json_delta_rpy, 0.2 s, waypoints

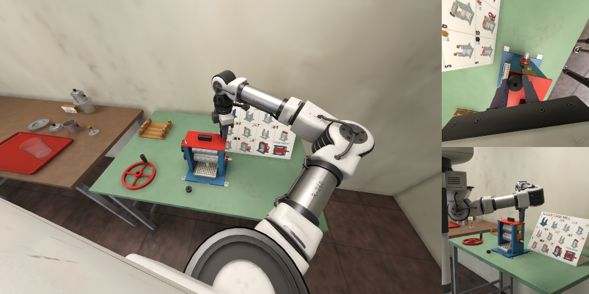R 704 168 236, 0 0 -100, -81 -58 0, 28. Base. Camera 245 25 669, 64 22 -73, 32 -95 0

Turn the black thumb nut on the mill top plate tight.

{"arm": {"rotation": {"roll": 0.0, "pitch": 0.0, "yaw": -31.5}, "grip": 0.00}, "base": {"forward": 0.2, "left": 0.0, "turn_left": 0.0}}
